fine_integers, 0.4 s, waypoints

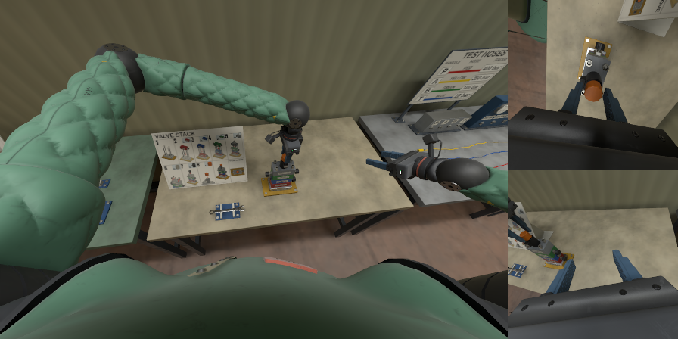R 527 -450 318, 72 39 -57, 48 -88 0, 70. L 582 -128 255, 0 0 -100, 99 16 0, 39. Base. Head 1 55. Camera 133 -6 809, 57 1 -82, 2 -100 0
52749,-45037,31849,-25193,-6420,-13141,6965,58187,-12798,25470,-20361,-23921,-8,3855,0,0,0,155,9622

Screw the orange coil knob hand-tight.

52710,-45039,31861,-25192,-6415,-13137,6965,58202,-12816,25518,-19422,-24671,-18,4521,-4,0,-3,153,9622
